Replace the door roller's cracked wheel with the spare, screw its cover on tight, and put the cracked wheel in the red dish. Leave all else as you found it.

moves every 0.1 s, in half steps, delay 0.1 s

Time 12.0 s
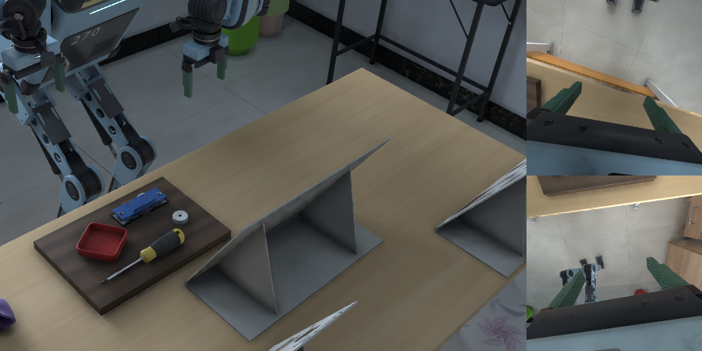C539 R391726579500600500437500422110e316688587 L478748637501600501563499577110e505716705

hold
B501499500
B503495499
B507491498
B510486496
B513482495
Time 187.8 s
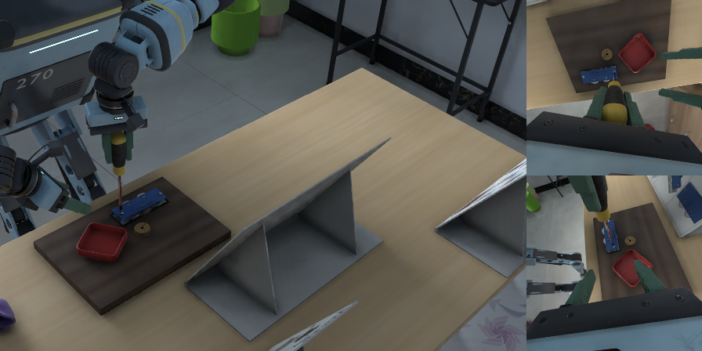C539 R420746524551571549569500428070e316696498 L439734542500600500411500454029e478667607

L500500500500390500500
L500500500500388500500
L500500500500396502500e478470502
L500498500500436502500
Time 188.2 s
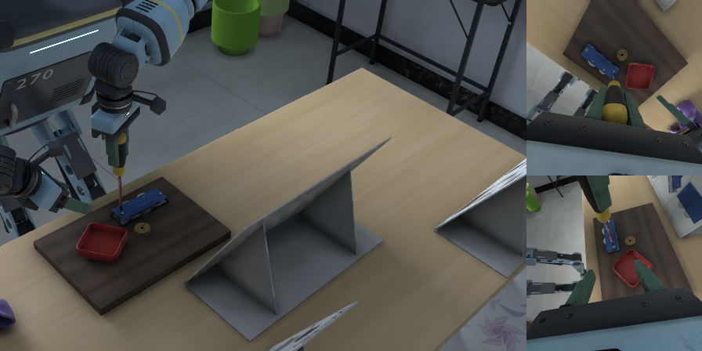C539 R420746524551571549570500428070e316696498 L439734542500600500477500403029e474661608

L500498500500480500500
hold
hold
hold
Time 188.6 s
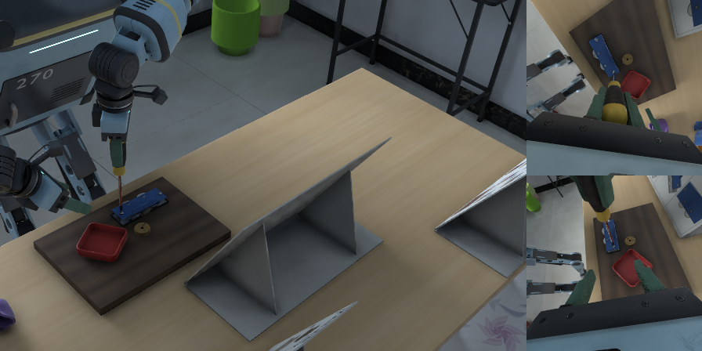C539 R420746524551571549569500428070e316696498 L439734542500600500505500400029e472658609

L500510500
L500518500500508500500
L500514502500548500500
L500506500500590500500
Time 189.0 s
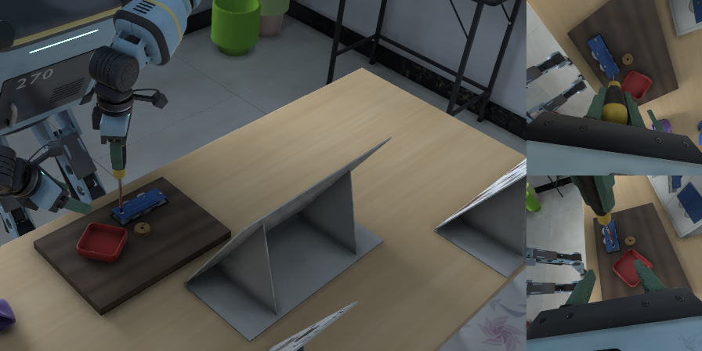C539 R420746524551571549569500428070e316696498 L439736542500600500497500400029e473659608

L500504500500610500500
L500504500500614500500
L500504500500612500500
L500504500500612500500e514526497
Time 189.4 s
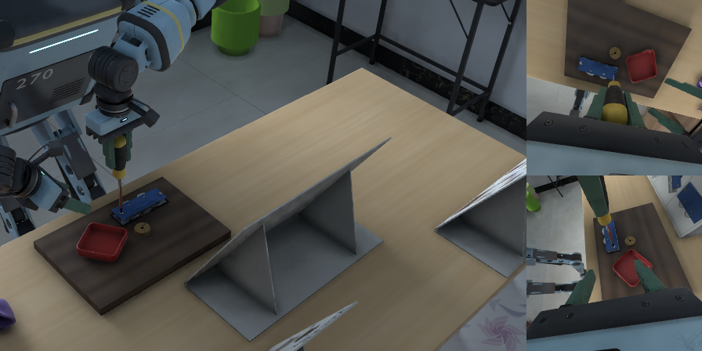C539 R420746524551571549569500428070e316696498 L439736542501600500419501442029e478667607

L500504500500614500500
L502504500500616500500
L502504500500614500500
L502504500500614500500e512524499
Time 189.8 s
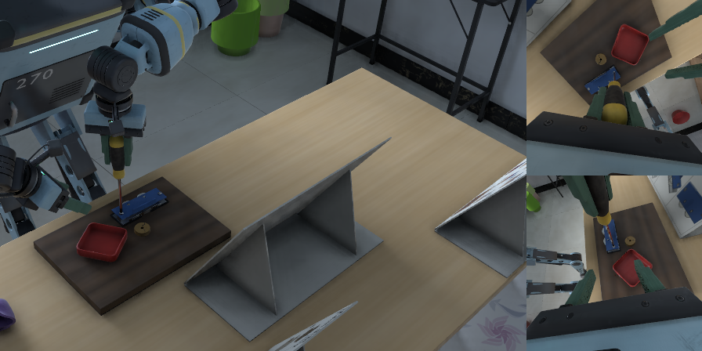C539 R420746524551571549569500428070e316696498 L439736542501600500401501515029e480671606

L500504500500614500500
L500504500500616500500
L502504500500614500500e510522501
L502504500500614500500
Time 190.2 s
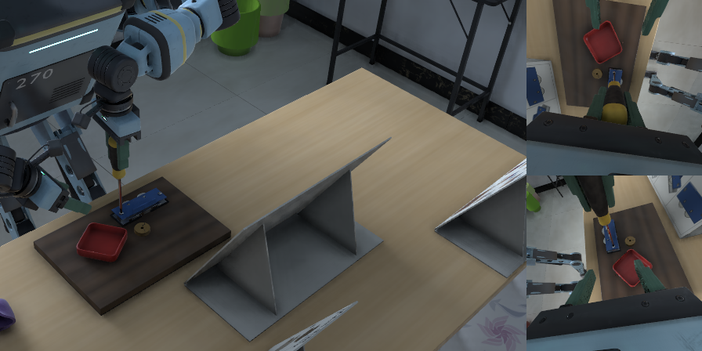C539 R420746524551571549569500428070e316696498 L439736542501600500448501585029e482676606

L500504500500614500500
L500504500500612500500e508516503
L502504500500614500500
L502504500500614500500
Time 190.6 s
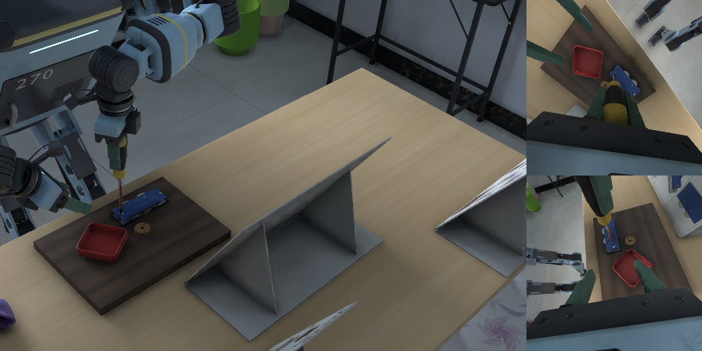C539 R420746524551571549570500428070e316696498 L439736542500600500541500591029e483681606

L502504500500614500500
L502504500500614500500
L500504500500614500500e502514498
L500502500500604500500
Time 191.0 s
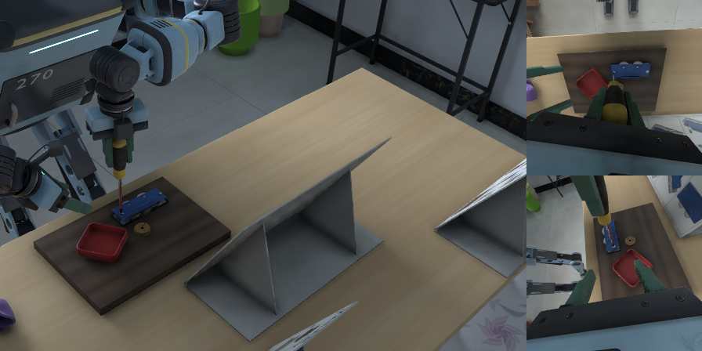C539 R420746524551571549569500428070e316696498 L439737542500600500596500527029e484685605

L500492500500556500500
L500484500500500500500
L500486500500444500500
L500494500500406500500e498480504
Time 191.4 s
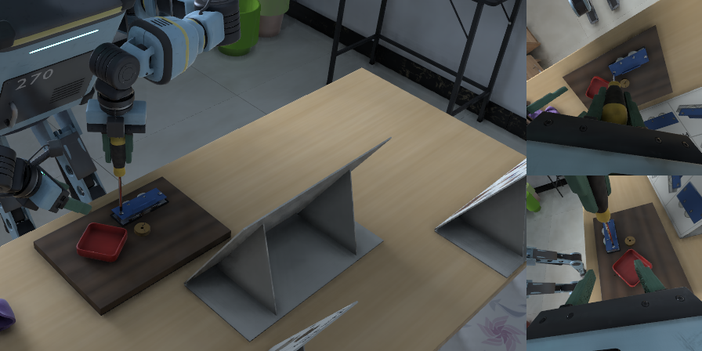C539 R420746524551571549569500428070e316696498 L439735542500600500599500513029e484685605

L500500500500392500500
L500500500500390502500
L500500502500388502500
L500498500500388502500e496478504
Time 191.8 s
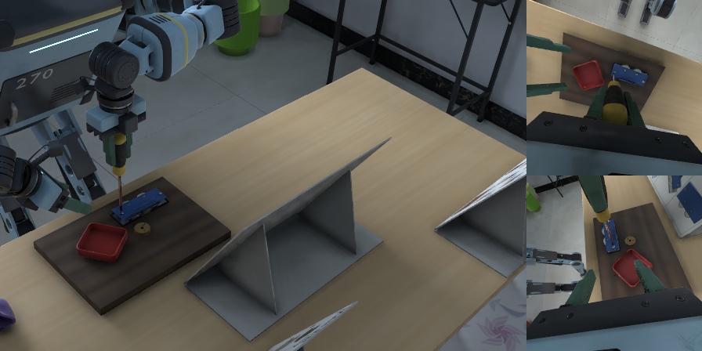C539 R420746524551571549569500428070e316696498 L439734542500600499548500588029e483681606

L500500500502390502500
L500498500502388500500
L500500500500388500500
L500500500500390500500
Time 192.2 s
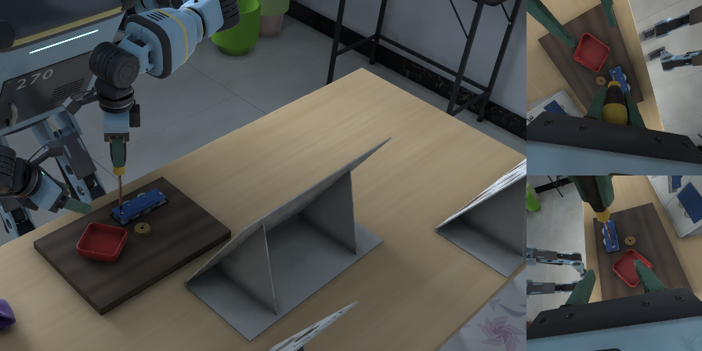C539 R420746524551571549570500428070e316696498 L439734542500600500476500597029e482677606

L500500500500388500500e492476503
L498498500500388500500
L498498500500388502500
L500500500500388502500
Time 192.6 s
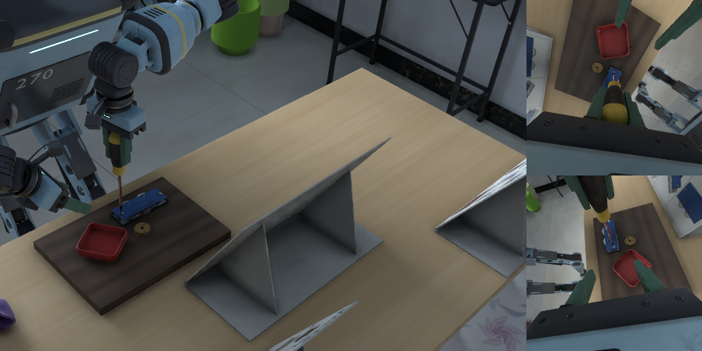C539 R420746524551571549569500428070e316696498 L439734542500600500406500535029e480672607

L500500500502390500500e486472503
L500500500502390500500
L500500498500388500500
L500500500500388500500
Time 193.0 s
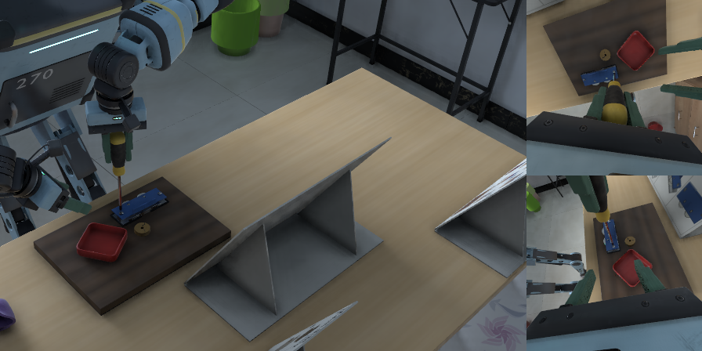C539 R420746524551571549570500428070e316696498 L439734542500600500407500462029e478667607

L500498500500388500500e482470505
L500500500500390500500
L500500500502388500500
L502498500502396500500
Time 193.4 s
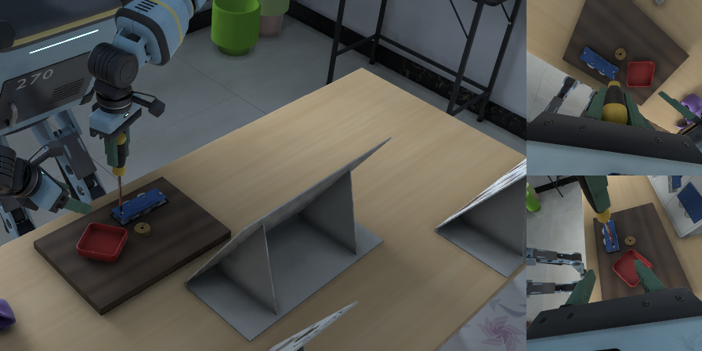C539 R420746524551571549570500428070e316696498 L439735542500600500468500405029e474661608

L502498500500436500500
hold
hold
L500500500500500500500
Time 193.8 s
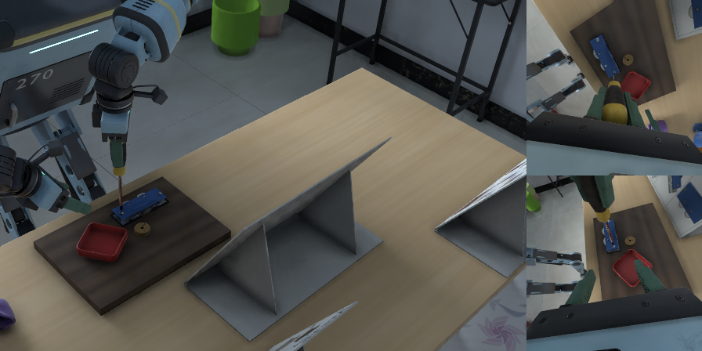C539 R420746524551571549570500428070e316696498 L440734542500600500507500400029e472658608

hold
hold
L500510500
L500518500500508500500
L498512500500548500500e506512496
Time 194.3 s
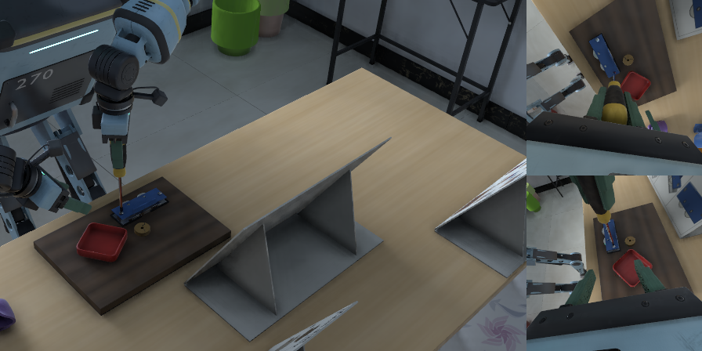C539 R420746524551571549569500428070e316696498 L440736542500600500506500400029e472659608

L500504500500592500500e514520497
L500504500500612500500
L500504500500616500500
L500504500500616500500
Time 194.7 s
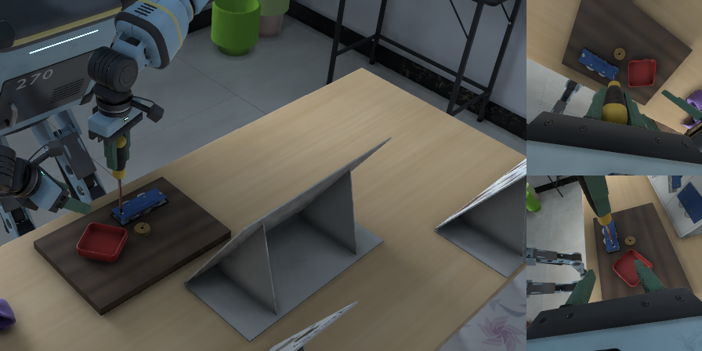C539 R420746524551571549569500428070e316696498 L439736542501600500434501425029e476664607

L500504500500616500500
L500504500500614500500e518528499
L502504500500614502500
L502504500500616502500
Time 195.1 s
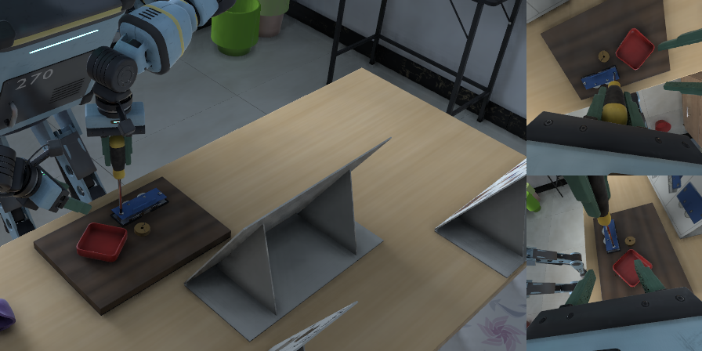C539 R420746524551571549569500428070e316696498 L439737542501600500400501492029e478669607

L500504500500614500500e510524497
L500504500500614500500
L500504500500616500500
L502504500500616500500e508520499
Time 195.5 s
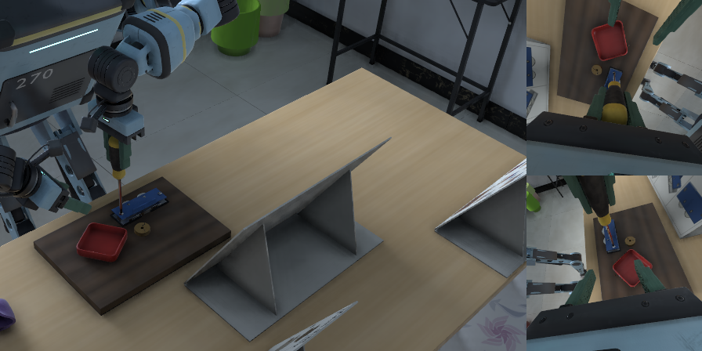C539 R420746524551571549569500428070e316696498 L439737542501600500430501571029e481674606

L502504500500616500500
L500504500500616500500
L500504500500616500500
L502504500500616500500
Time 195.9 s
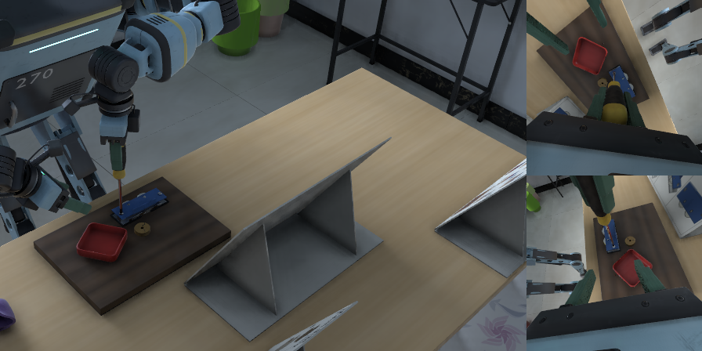C539 R420746524551571549569500428070e316696498 L439737542500600500520500598029e483680606

L502504500498618500500e506514500
L500502500498618500500
L500502500500610500500
L500502500500572500500
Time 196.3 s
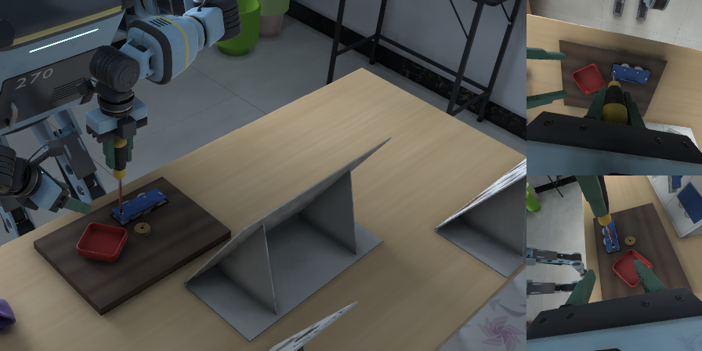C539 R420746524551571549569500428070e316696498 L439737542500600500581500558029e484682606

hold
hold
hold
hold
L500500500500500500500
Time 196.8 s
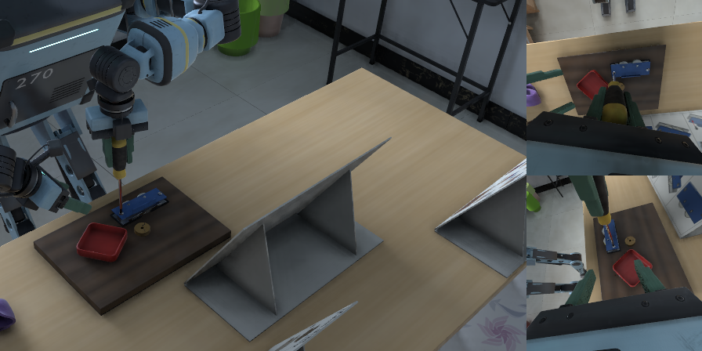C539 R420746524551571549569500428070e316696498 L439737542500600500591500542029e484684605

L500498500500496500500
L500488500500492500500
L500476500500490500500
L500468500
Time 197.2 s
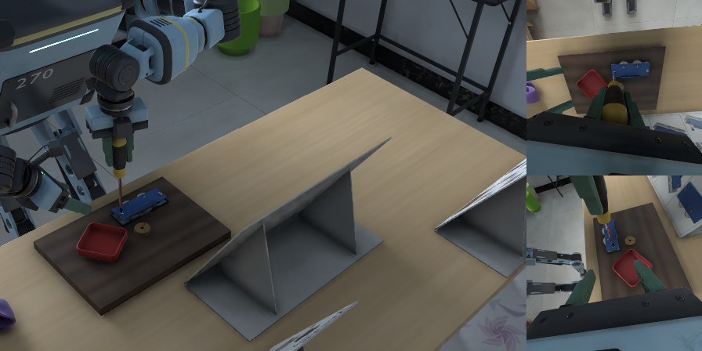C539 R420746524551571549569500428070e316696498 L439734542500600500589500546029e483682605

L500472500
L500482500
hold
hold
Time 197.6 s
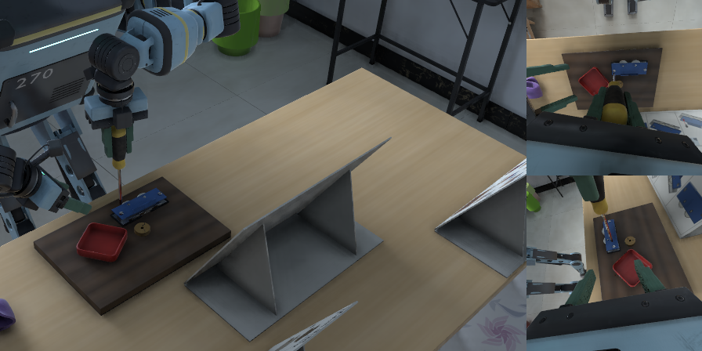C539 R420746524551571549569500428070e316696498 L439730542500600500588500547029e483680606

hold
L500490500
R502498500500500500485 L500476498
R508492507 L498460496
R515480513 L498454498498498504500
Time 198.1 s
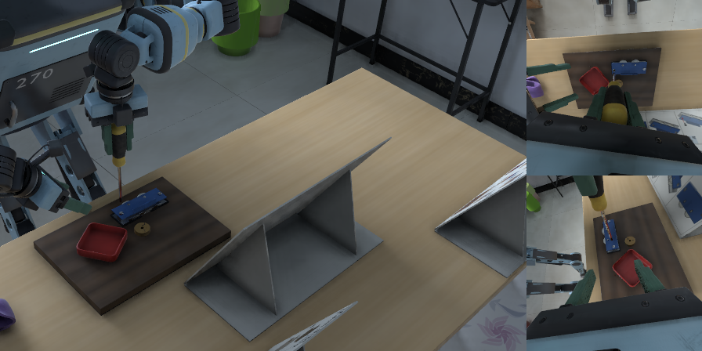C539 R420746524551571549569500428063e316696498 L439728542500600500588500547029e483679606

R528460524 L513466511485494517500
R541442535 L532484525472490530500e580520576
R555432546e553458494 L540498533467488540500e595542600
R558426551 L536506531467488542500
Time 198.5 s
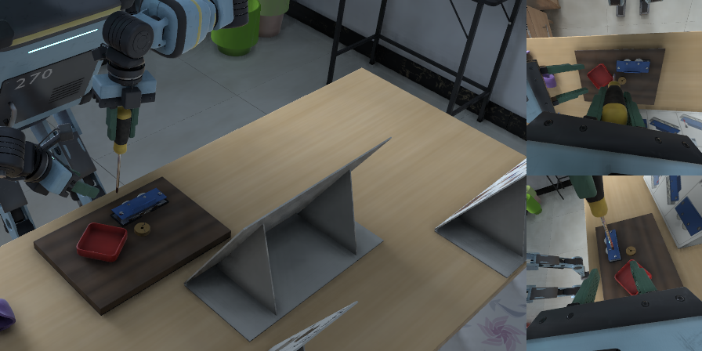C539 R427736531551571549570500428055e325690496 L443721545485598485584521550029e496682620

R553428544 L532516527467488542500
R545436538 L528522522469490542500
R532454529 L525520518473492536500
R519474517e520480504 L519518511480494527500
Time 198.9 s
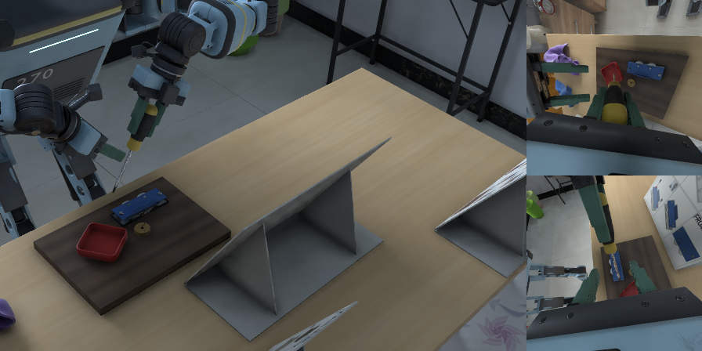C539 R437722539550571549570500428055e335683496 L449724550461584462570554548029e507695637

R510488507e510488503 L508510505489496515500
Re504492502
L498500500
hold
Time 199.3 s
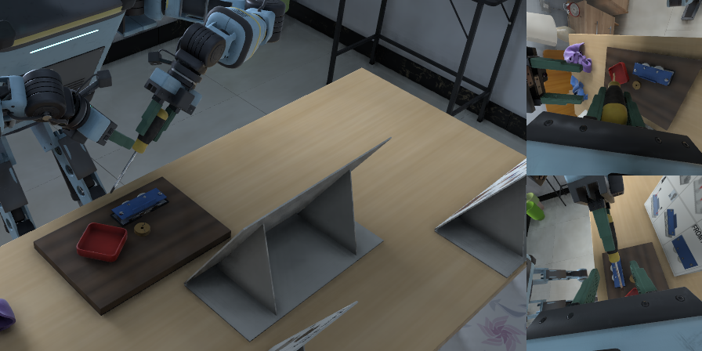C539 R440719542550571549570500428055e338680497 L452726552452574453560567544029e510703646

hold
R504506506
R511516513
R520528522
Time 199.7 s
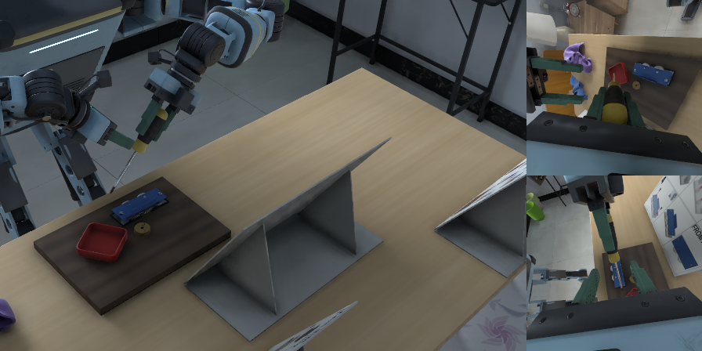C539 R441720543551571549570500428055e339680497 L452726552452574453560566544029e510703646

R526538528
R528540528
R526536526498500498500
R521530520
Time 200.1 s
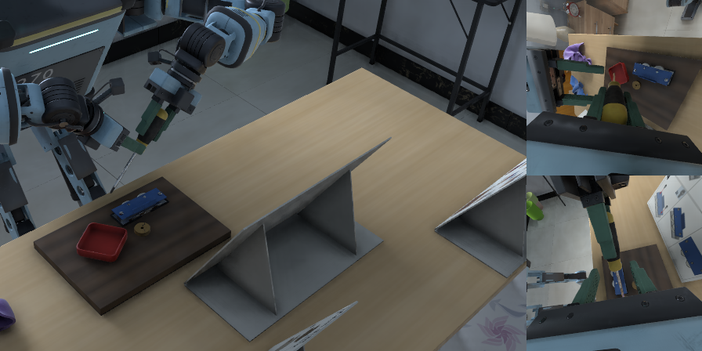C539 R446727548550571549570500428055e345681497 L452726552452574453560566544029e510703646

R513520513500500500500
R508508507
R502502502
hold
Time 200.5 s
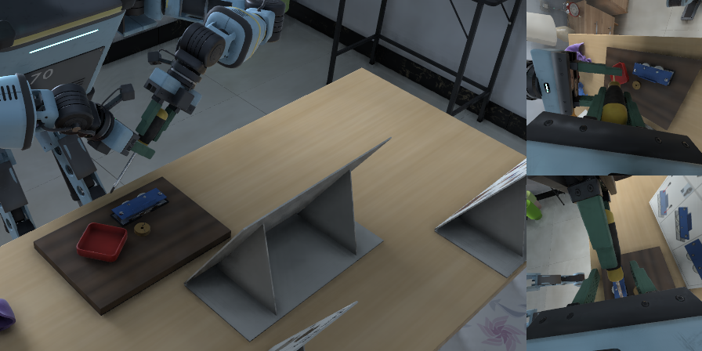C539 R449731551551571549570500428055e350682497 L452726552452574453560566544029e510703645

R500500500500500500460
R500500500500500500460
R500500500500500500460
R500500500500500500469
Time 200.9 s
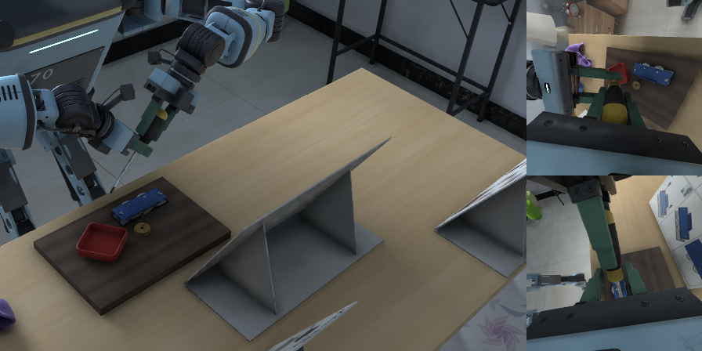C539 R449731551551571549570500428031e350683497 L452726552452574453560566544029e510703646

hold
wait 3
L502500500500500500526
hold
hold
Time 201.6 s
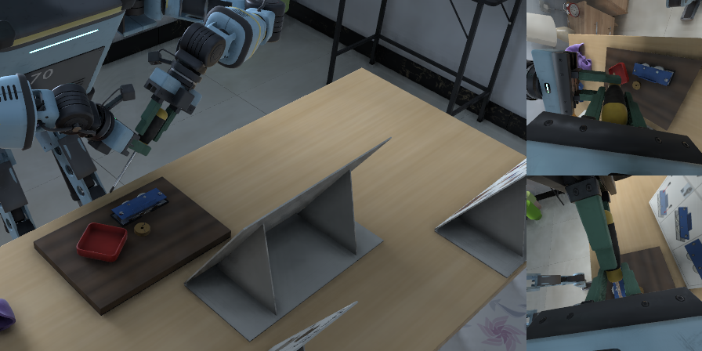C539 R449731551551571549570500428026e350683497 L452726552452574453560567544040e510703646

hold
hold
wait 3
L506492504
L513480513
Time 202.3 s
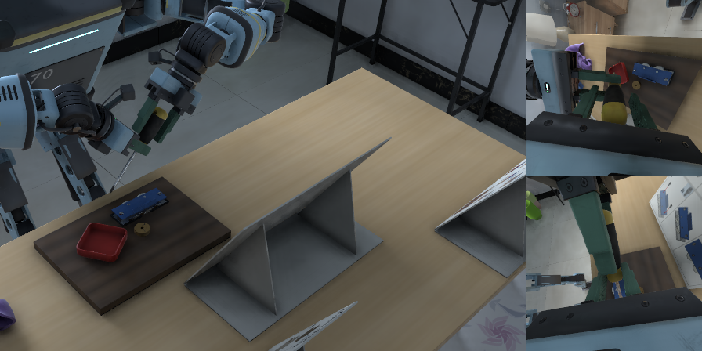C539 R449731551551571549570500428026e350683497 L452726552452574454560566544055e510703646

L524460524
L537444537
L547434546e508466551
R500502498 L554434552e508470559
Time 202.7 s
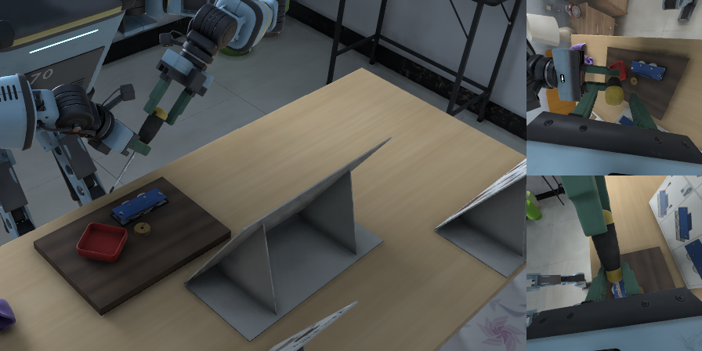C539 R449731551551571549570500428026e350683497 L458716559452574453560567544055e511700651

R501510488496500504500 L563456563
R504520476489500511500e516488505 L569484569
R509538457480500521500e533478511 L569496567
R513556435472500530500e553478516 L560500561
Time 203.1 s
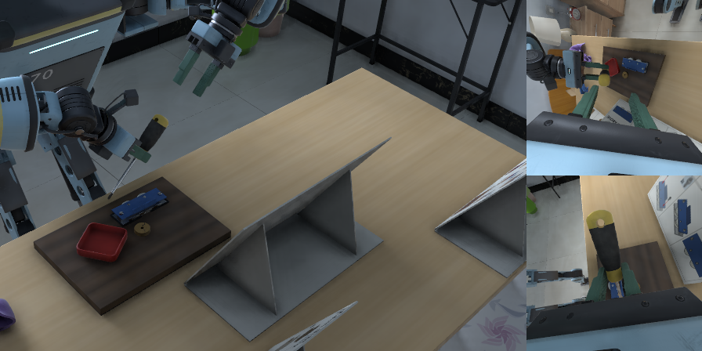C539 R450735547546576545570500428026e352682498 L472708573452574453560567544055e512697666

R516568419465502535500e567482521 L543502543
R515574411461502539500e580486528 L526504526
R515572407461502541500e590492535 L511502511
R515570411461502539500
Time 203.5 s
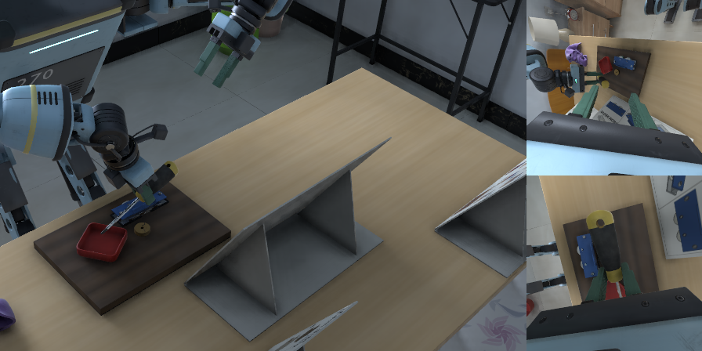C539 R454752526519596519569501428026e371678504 L481708582452574453560567544055e512698678

R511568429467500534500
R508566448474500524500
R504560470485500513500
R501556488e521526508
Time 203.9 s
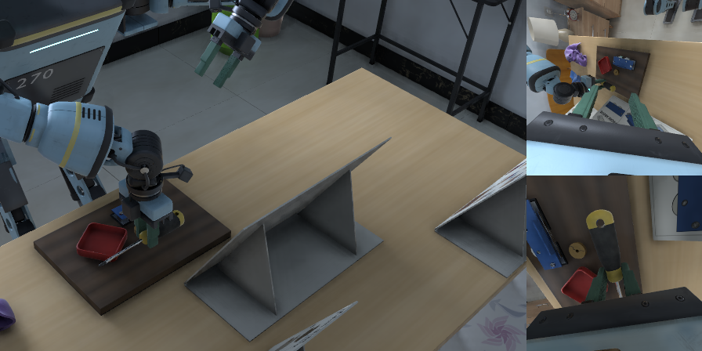C539 R456767514500600500569500428026e384684510 L481709582452574453560567544055e512698678

R500540498
R500524502 L500500500
R500516502
R500514500
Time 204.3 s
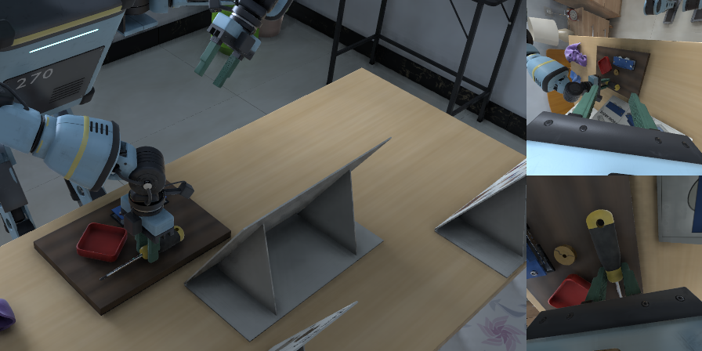C539 R456773514500600500569500428026e386687510 L481708582452574453560567544055e512698678

R500510500
hold
hold
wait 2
R500498500500500500520
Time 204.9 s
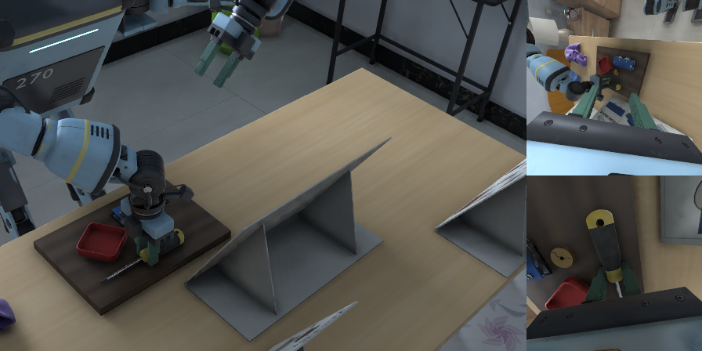C539 R456775514500600500569500428026e386688510 L481708582452574453560567544055e512698678

hold
hold
hold
hold
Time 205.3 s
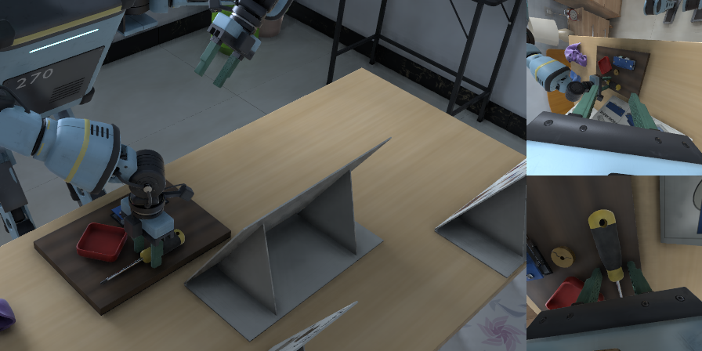C539 R456774514500600500569500428046e386688510 L481708582452574453560567544055e512698678

hold
R500488500
R500472500
R500452504
R497440514500508500500e492456505
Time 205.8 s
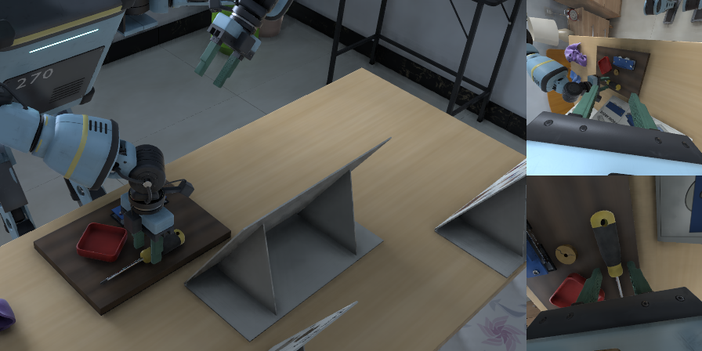C539 R456770514500600500569500428046e385687510 L481708582452574453560567544055e512698678

R491456537500538500500e501444516
R485482561500570500500e506450521
R482496573500586498500e508456523
R482502575500590498500e512458527
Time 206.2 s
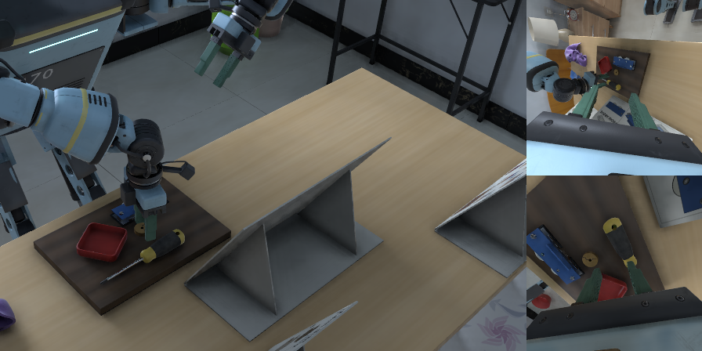C539 R453763524500600500539500408046e385676513 L481708582452574453560567544055e512698678

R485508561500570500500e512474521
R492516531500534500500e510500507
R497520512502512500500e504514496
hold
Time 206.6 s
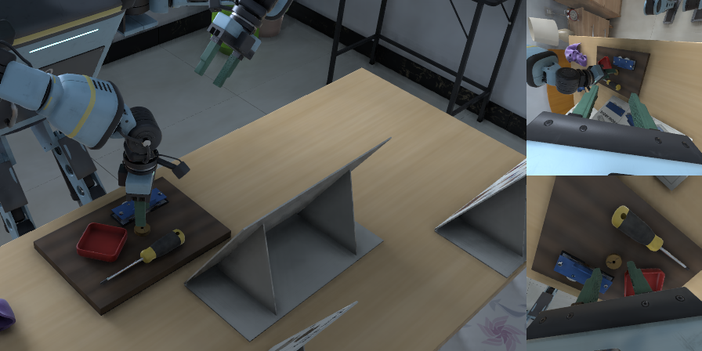C539 R450765535500600500498500400046e387671517 L481709582452574453560567544055e512698678

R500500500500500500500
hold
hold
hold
